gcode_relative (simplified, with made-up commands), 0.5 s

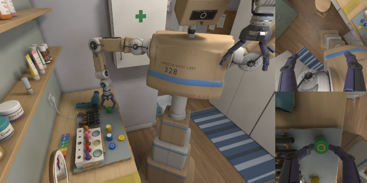R 52 -531 849, 0 -1 -100, -58 81 0, 35, tips 0 -26 145, 0 26 145. L 169 228 1387, 0 0 -100, 0 -100 0, 126, tips 0 75 146, 0 -74 147. Base. Camera 844 52 1620, -78 -32 -54, -38 93 -1

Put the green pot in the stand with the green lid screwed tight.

T1 G91 G1 X-0.7 Y0.2 Z-0.9 A-0.2 B-0.3 C-56.5 S20.7
